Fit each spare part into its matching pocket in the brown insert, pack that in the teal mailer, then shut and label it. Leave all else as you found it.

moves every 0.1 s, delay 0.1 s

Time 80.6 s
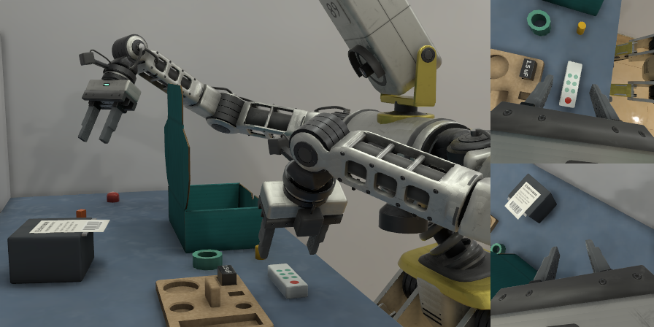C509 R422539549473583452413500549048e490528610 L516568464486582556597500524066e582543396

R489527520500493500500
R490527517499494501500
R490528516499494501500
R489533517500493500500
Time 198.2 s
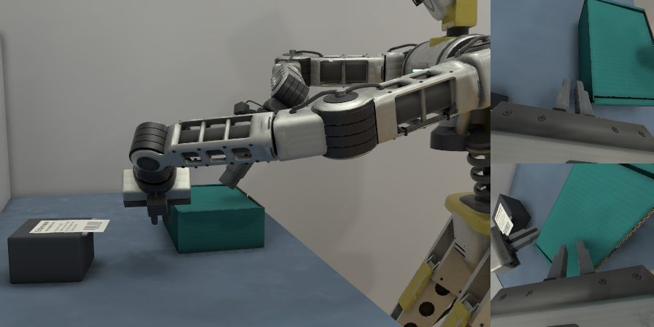C509 R490554534442581487536539585023e530499613 L461567509493570571599496514002e535519459

R487487518508497502504 L490500492503488493504
R487489518508497502500 L491500491504488493500
R487489517508497502505 L493500492504488492503
R487490517509497502500 L494499493504487492500
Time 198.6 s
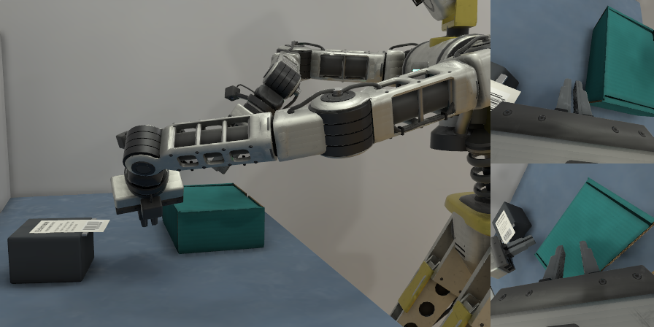C509 R485549542441580494531530590032e530495616 L457567505488567573594484530009e534519460

R487489517509497503504e502486504 L495499494505487492500
R487489518509497503500 L496498494506488492500
R487489519509497503503 L497498495506489492504
R487490518508497503500 L497498495507489492500
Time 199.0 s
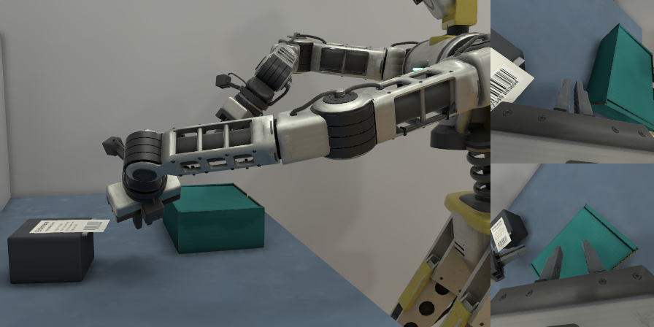C509 R479544549438578502526519595039e531490618 L455567503482563575584470545013e536520458

R486489517508497503500 L498498496507490492500
R487489517508498503500 L498498495506490492500
R487488518508498504500 L498497495506490493505
R486488519508498504500 L499497495507490493500
